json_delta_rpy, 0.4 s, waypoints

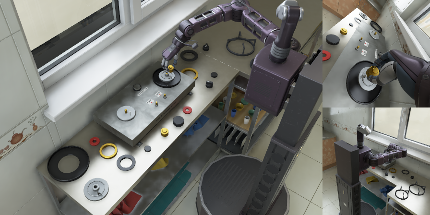R 516 43 146, -1 0 -100, 32 95 0, 23, tips 13 21 104, 20 57 105, 5 56 105, -8 35 48, -18 35 43. Base. Camera -221 1053 1232, 42 -53 -74, -79 -62 0

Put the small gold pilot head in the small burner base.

{"arm": {"position": {"x": 22.6, "y": 0.2, "z": -21.8}, "rotation": {"roll": 0.0, "pitch": -0.5, "yaw": -0.6}, "grip": 0.09, "thumb": {"thumb_x": 1.4, "thumb_y": 18.6, "thumb_z": -5.2}, "index": {"index_x": -0.9, "index_y": -9.9, "index_z": -2.3}, "middle": {"middle_x": -0.1, "middle_y": -8.6, "middle_z": -2.6}, "ring": {"ring_x": -0.6, "ring_y": 0.5, "ring_z": -0.5}, "little": {"little_x": 0.2, "little_y": 0.0, "little_z": -0.1}}}
